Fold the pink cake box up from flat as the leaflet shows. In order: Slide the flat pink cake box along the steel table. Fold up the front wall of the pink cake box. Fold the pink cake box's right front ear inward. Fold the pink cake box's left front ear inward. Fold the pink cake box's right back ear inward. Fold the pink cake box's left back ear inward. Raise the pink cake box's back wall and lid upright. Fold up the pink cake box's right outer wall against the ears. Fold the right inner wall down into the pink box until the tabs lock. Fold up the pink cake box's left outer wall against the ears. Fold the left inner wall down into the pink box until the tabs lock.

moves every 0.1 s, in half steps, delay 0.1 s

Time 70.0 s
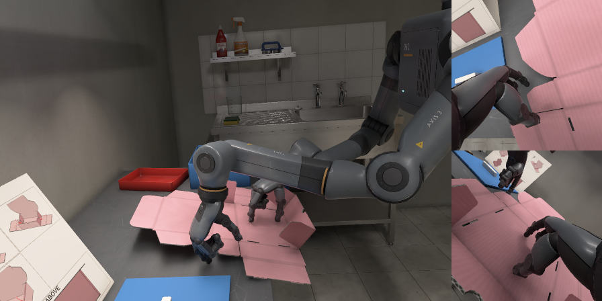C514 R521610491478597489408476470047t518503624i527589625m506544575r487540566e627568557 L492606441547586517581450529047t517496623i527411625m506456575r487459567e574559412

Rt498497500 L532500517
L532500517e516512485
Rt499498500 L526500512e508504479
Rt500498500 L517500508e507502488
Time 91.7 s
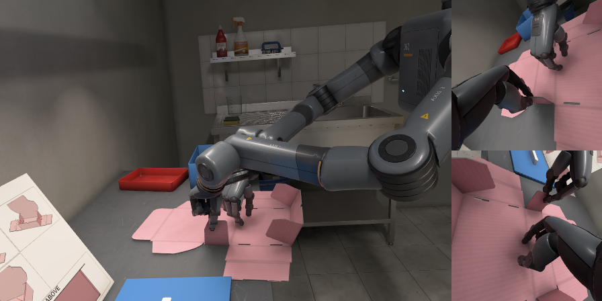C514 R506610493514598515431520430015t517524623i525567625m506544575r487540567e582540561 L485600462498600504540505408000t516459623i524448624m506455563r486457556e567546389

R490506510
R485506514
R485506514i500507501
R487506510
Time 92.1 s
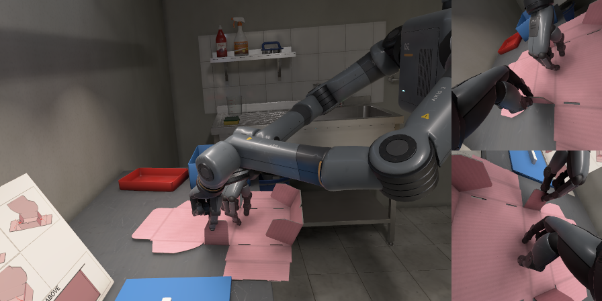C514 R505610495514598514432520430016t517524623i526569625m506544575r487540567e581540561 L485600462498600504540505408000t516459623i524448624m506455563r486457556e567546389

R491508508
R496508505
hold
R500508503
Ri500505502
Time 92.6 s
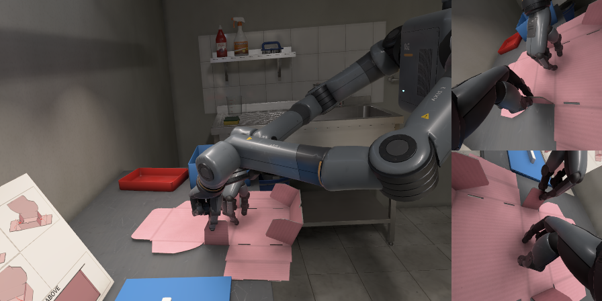C514 R503610495514598514432520430016t517524623i526570625m506544575r487540567e581539560 L485600462498600504540505409000t516459623i524448624m506455563r486457556e567546389

hold
hold
R502496504
R502484507500502500500
R508476523491502508500i500502500
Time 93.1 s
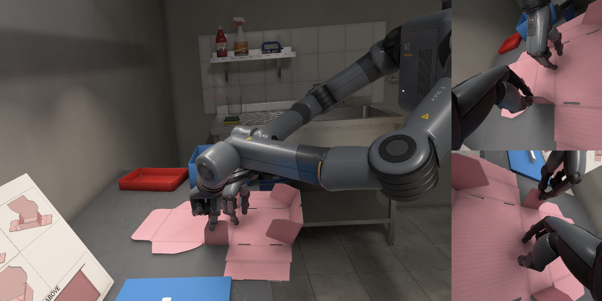C514 R504609496514598515431520430018t517524623i526573627m506544575r487540567e581539561 L485600462498600504540505408000t516459623i524448624m506455563r486457556e567546389

R516476542484502518500i500497499
R519480554480502523500i499495498
R515482556479502522500
R508486556479502522500
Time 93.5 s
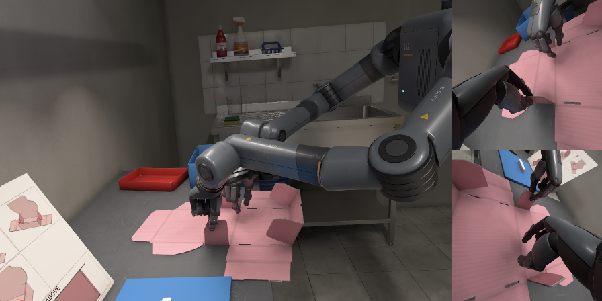C514 R506604504501600502429503430017t517524623i526570625m506544575r487540567e590539572 L485600462498600504540505408000t516459623i524448624m506455563r486457556e567546389

R500492553480502520500
R498496546480502520500
R496496535480502520500
R492496521488502513500
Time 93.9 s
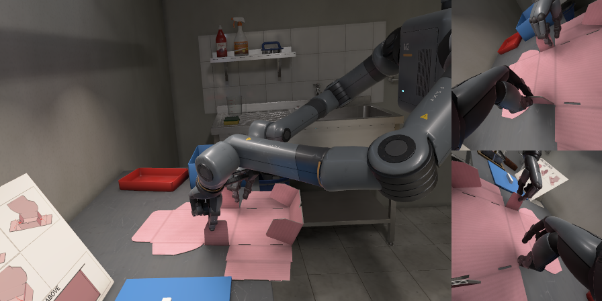C514 R506602514486598487429481432016t517524623i526569625m506544575r487540567e602538581 L485600462498600504540505408000t516459623i524448624m506455563r486457556e567546389

R486500509496500505500
R480502503500496500500
R479500502501494498500
R478500503501494498500 L496500499
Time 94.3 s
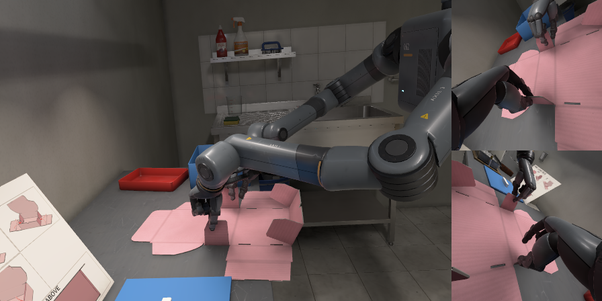C514 R502602516482597483431475432016t517524623i526569625m506544575r487540567e603537582 L485600462498600504540505409000t516459623i524448624m506455563r486457556e567546389

R479500504500492500500e469478494
R478500506500490500500 L497498500
R479498504500492500500 L497500500
R486498502500494500500 L497500500
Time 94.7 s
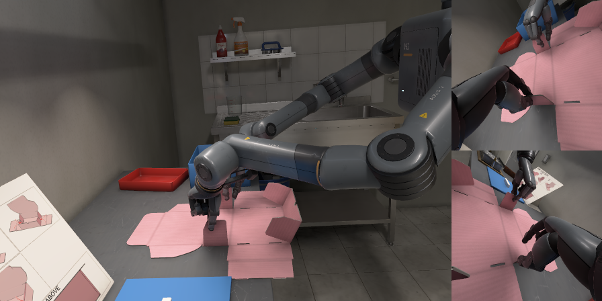C514 R497602517484597482435476428016t517524623i526569625m506544575r487540567e596533580 L484600462498600504540505409000t517459623i524448624m506455563r486457556e567545390

R492498501500494500500
R502498501
R512500494500500503500
R530502463501498508500
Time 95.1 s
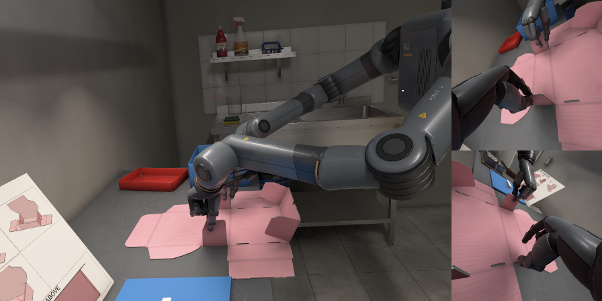C514 R496602517484597482437476426016t517524623i526569625m506544575r487540567e594532579 L484600462498600504540505409000t517459623i524448624m506455563r486457556e566545390

R546504429500496513500
R546508409499496514500
R540516407498496516500
R528516429500496517500
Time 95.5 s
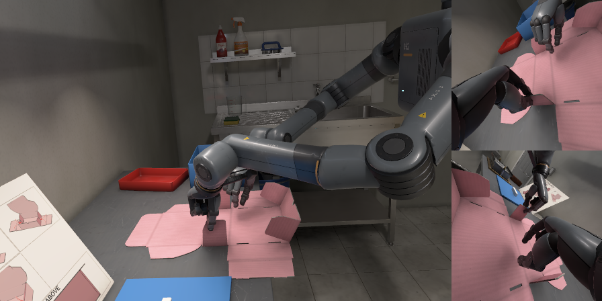C514 R505603502476595481442470424016t517524623i526569625m506544575r487540567e599538579 L484600462498600504540505409000t517459623i524448624m506455563r486457556e566545390

R519512452501496516500
R511508476500498510500
hold
hold
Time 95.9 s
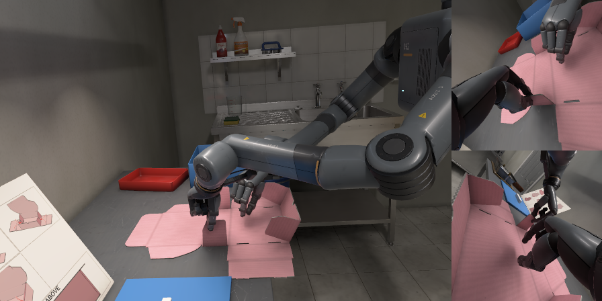C514 R508605492468593480446465423016t517524623i526569625m506544575r487540567e605549573 L484600462498600504540505409000t517459623i524448624m506455563r486457556e566545390

hold
R500510497
R500520493500498500500
R504522495
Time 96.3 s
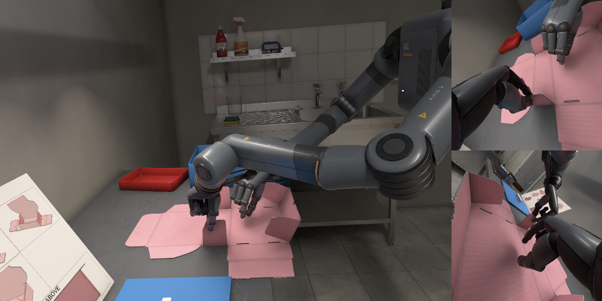C514 R508607492468593480446465423016t517524623i526569625m506544575r487540567e605550573 L484600462498600504540505409000t517459623i524448624m506455563r486457556e566545390

R503520502
R505520506
R507526508 L499500502500502500500
R504524505t501496501 L497502500500512500500
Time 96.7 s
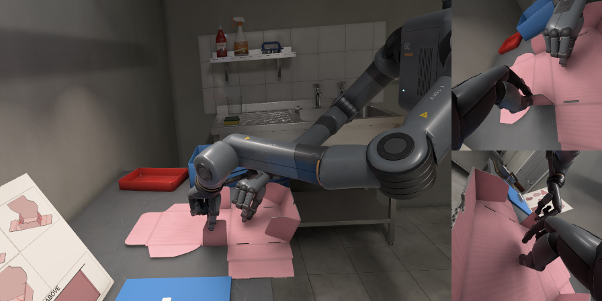C514 R509610492467592480447464423012t516528622i526569625m506544575r487540567e605550572 L484600462498600504540505408000t517459623i524448624m506455563r486457556e566545390

Rt502493502 L497502500500524500500
Rt502490503 L497502500501530498500
Rt502488503 L497502500501532498500
Rt502487503 L499500502500532500500
